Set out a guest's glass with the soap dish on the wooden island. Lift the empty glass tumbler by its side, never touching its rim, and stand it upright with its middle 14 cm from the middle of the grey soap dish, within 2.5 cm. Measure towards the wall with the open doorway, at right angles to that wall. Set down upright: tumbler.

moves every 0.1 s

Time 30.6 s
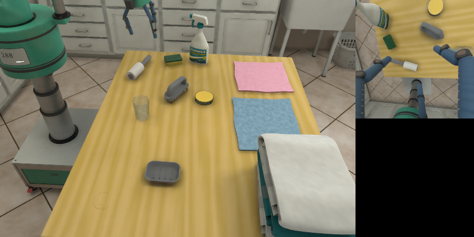C543 R465641549516598512555501417128e363482568

hold
R499502495499499499500
R497507487498496498500
R494513475496493496500
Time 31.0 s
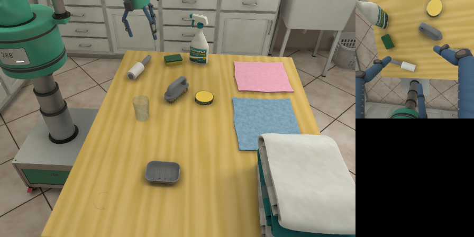C543 R464643546517598511558498419128e363482567

R492518464493490495500
R490520456491488493500
R488521451490487493500
R487521449490487493500
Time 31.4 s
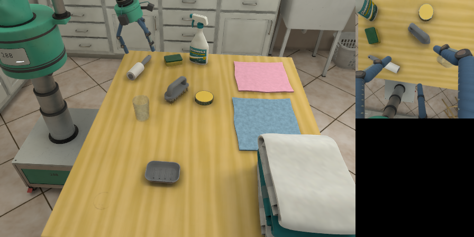C543 R460651527525597503571484431128e363485561

R487521448490487493500
R488522449489487493500
R489524449488487494500
R491527451488486494500
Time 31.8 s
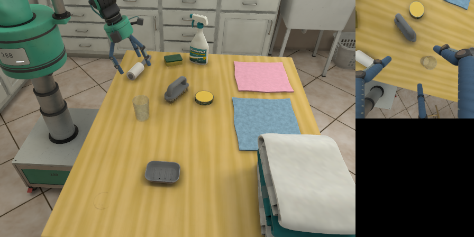C543 R455661507534594495580468450128e362490552

R494529452489485494500
R495530457489486495500
R498529463490487496500
R501524473492490497500
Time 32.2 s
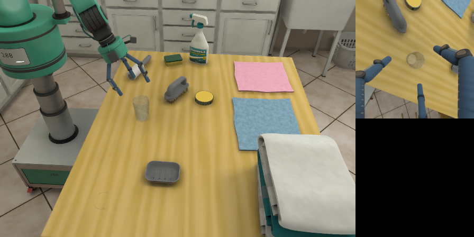C543 R454673490541591491586458471128e360504544

R501516482494493497500
R501509492496496498500
R501503497
hold
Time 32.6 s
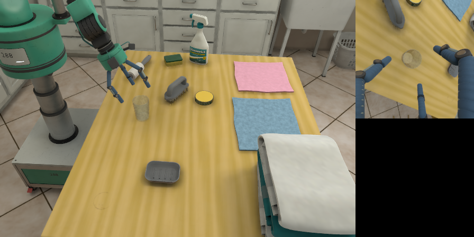C543 R454677486544589489587455478128e358511543

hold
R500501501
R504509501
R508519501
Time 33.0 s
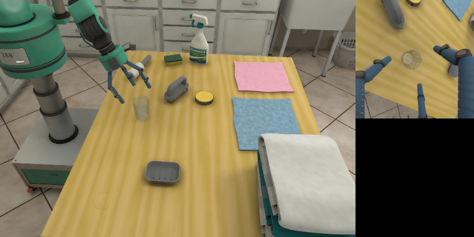C543 R455679487544589489586455478128e359512543

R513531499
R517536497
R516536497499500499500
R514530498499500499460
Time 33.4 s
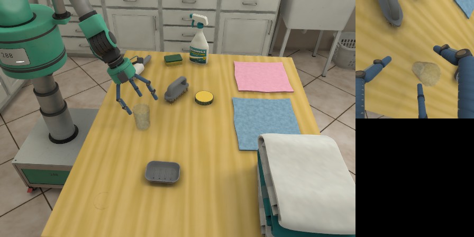C543 R462693486544589489586455478128e366524539

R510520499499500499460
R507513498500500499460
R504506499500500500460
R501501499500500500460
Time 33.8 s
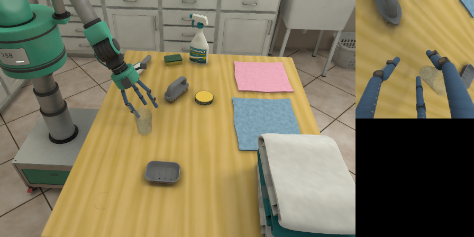C543 R464698485544589489587455478088e369530538

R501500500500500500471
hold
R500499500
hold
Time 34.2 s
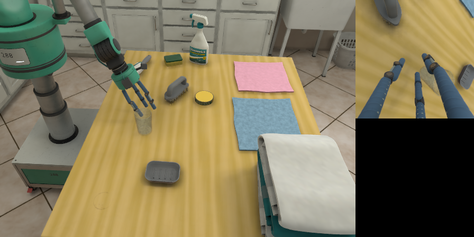C543 R464698485544589489586455478059e369530538

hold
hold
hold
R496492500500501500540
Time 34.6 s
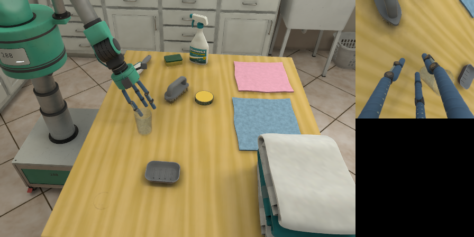C543 R464698485544589489586455478059e369530538

R492483501500501499540
R487470499499502499540
R483464496500502500540
R487460485500503500540
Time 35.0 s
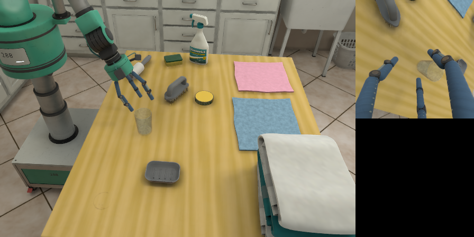C543 R459686484545589487585454476099e363521541

R490464474500503500532
R496476465
R502490464501502501500
R504500470500502501500
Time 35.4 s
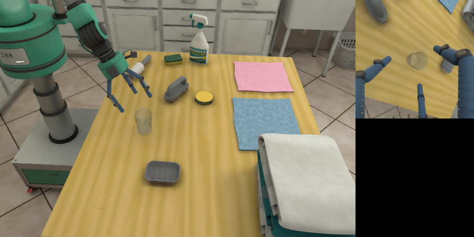C543 R458677470544589486584454472128e362514535

R504502481
R501500491
hold
hold
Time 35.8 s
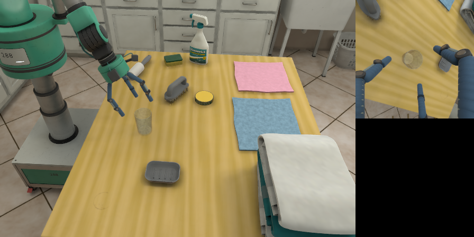C543 R459678467544589485584454472128e363515532

hold
hold
hold
R504508499
R508518498501501500500
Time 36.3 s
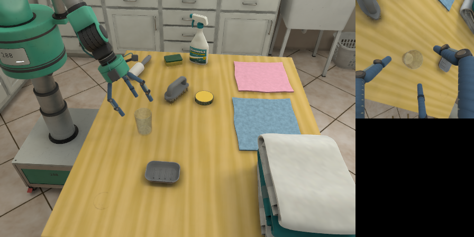C543 R459678467544589485584454472128e364516532

R513531496
R517534494
R516533495
R514528495500500499460
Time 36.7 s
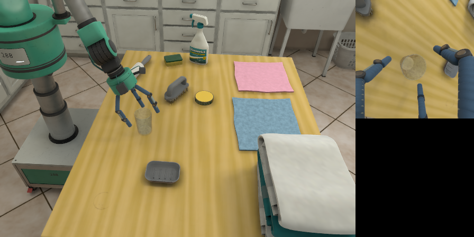C543 R465692465543589486584455471128e371527527

R509519497499500499460
R506513498499500500460
R504505499
hold
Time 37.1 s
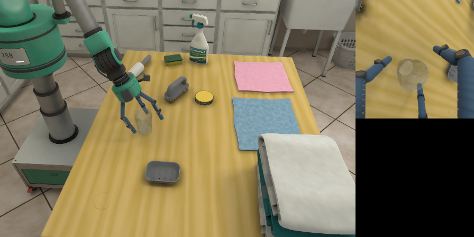C543 R468698463543589485584454471119e375533525

R500500500500500499460
R500499500500500499462
hold
hold
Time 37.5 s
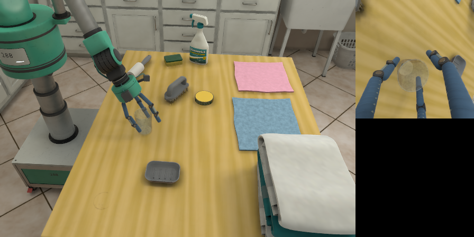C543 R468698463544589485584454471085e374533526

R500500501
hold
hold
hold
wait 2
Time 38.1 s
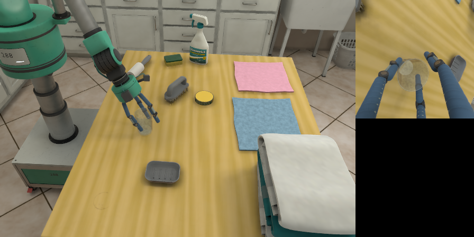C543 R468698464544589485584454471074e374533526

R500491500
R500481499
R502469493500501500500
R503466487
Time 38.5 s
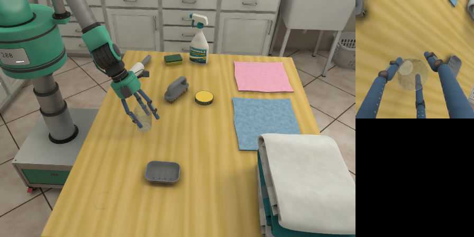C543 R468692463544588485584453471074e373528526

R504474482501502501500
R503486482
R502496488
hold
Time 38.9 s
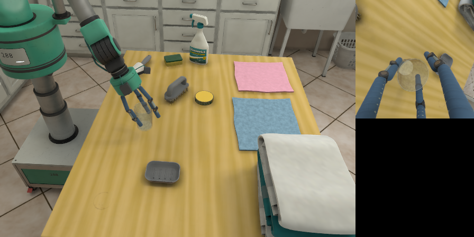C543 R470685456543589485584455469074e374523523

hold
hold
hold
hold
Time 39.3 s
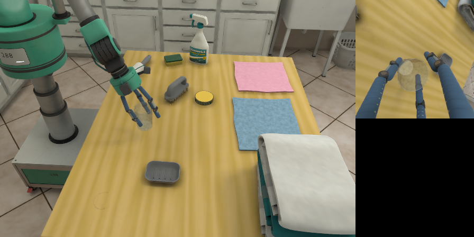C543 R470685456543589485583454469074e374523523

hold
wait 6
R501499492500501500500
R503499482499502500500
R506499469500503500500
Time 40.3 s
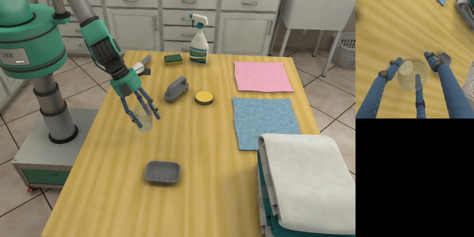C543 R470685453543589484583454468074e374524522

R508499460500503500500
R510499451500504500500
R510499447499504499500
R511498446499504499500
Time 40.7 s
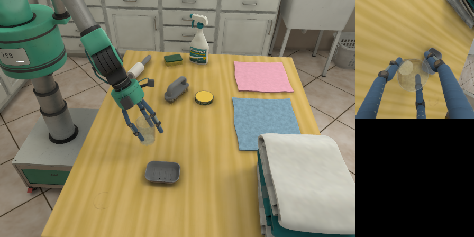C543 R474685434542589482581455464074e377530511

R510498446499504499500
R511498445499504500500
R510498446499505500500
R510498446499504499500
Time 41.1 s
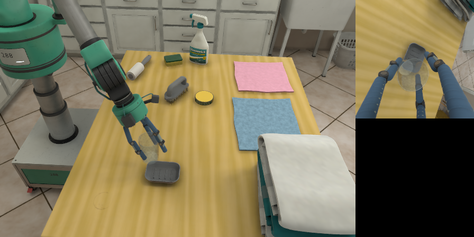C543 R479684411541589480579455459074e380540501

R511499446499504499500
R511499446499503499500
R511499447498503499500
R510502449498503499500
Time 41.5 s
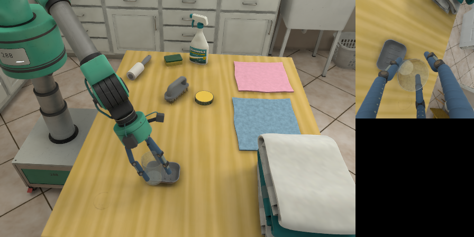C543 R483684389540589478577454456074e382555490

R509508453499503500500
R508515463
R506520472499502499500
R504522483
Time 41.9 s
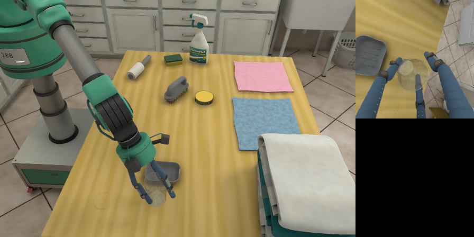C543 R486691372539589476576454453074e384578481

R502520491
R501517498
R500511500
hold
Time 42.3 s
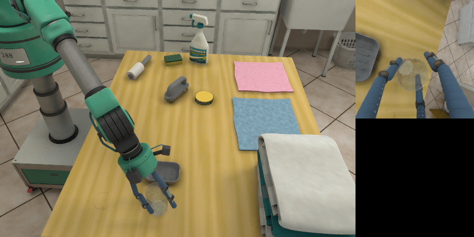C543 R487697370540588475575453454074e384583481

hold
hold
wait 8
R500500500500500500527
hold
